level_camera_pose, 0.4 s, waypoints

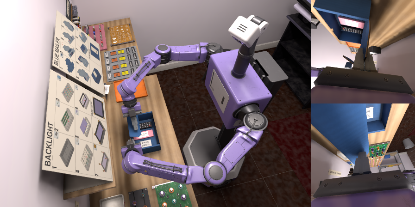R -160 963 534, 13 82 -56, 98 0 22, 0. L -184 1005 466, -18 64 75, -97 -1 -22, 7. Base. Camera 1184, -5 82 57, 100 6 0
R460741384513582444598500522000 L454751367482564575403499478007 B500500500

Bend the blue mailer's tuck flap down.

R461734384513582444597500522000 L453751366482564575403500477000
